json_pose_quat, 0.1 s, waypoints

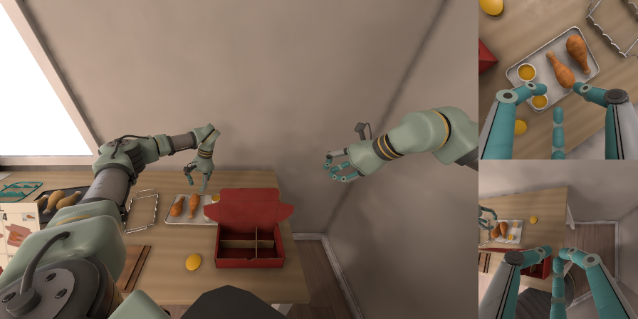R 606 -5 329, 28 50 -82, 8 -86 -50, 11, tips 0 -21 147, 9 5 147, -8 5 147. L 482 468 145, -23 15 -96, -42 88 24, 46, tips 0 35 145, 25 -14 145, -25 -15 145. Base. Head 30 35. Camera 104 46 662, 71 41 -58, 50 -87 0
{"right": {"position": [0.606, -0.005, 0.329], "rotation": [0.261, -0.954, -0.002, -0.148], "gripper": 0.011, "thumb": [0.000, -0.021, 0.147], "index": [0.009, 0.005, 0.147], "middle": [-0.008, 0.005, 0.147]}, "left": {"position": [0.482, 0.468, 0.145], "rotation": [0.095, 0.228, -0.964, -0.101], "gripper": 0.046, "thumb": [0.000, 0.035, 0.145], "index": [0.025, -0.014, 0.145], "middle": [-0.025, -0.015, 0.145]}, "base": [0.000, 0.000, 0.000], "head": [0.524, 0.610]}

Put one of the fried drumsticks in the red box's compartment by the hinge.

{"right": {"position": [0.606, -0.006, 0.329], "rotation": [0.260, -0.954, 0.000, -0.146], "gripper": 0.010, "thumb": [0.000, -0.020, 0.146]}, "left": {"position": [0.451, 0.548, 0.111], "rotation": [0.097, 0.227, -0.963, -0.104], "gripper": 0.057, "thumb": [0.000, 0.037, 0.147], "index": [0.032, -0.019, 0.146], "middle": [-0.032, -0.019, 0.146]}, "head": [0.521, 0.610]}
